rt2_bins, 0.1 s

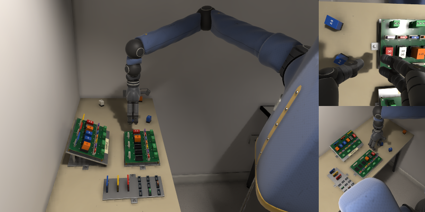R 750 -264 80, -5 7 -100, -39 92 8, 34, tips 0 -29 176, 15 27 178, -15 27 178. Base. Camera 312 745 748, 25 -84 -47, -94 -32 7

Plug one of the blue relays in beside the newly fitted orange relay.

0 133 119 128 126 128 102 198 128 128 128 128 128 128 128 128 128 128 128 128
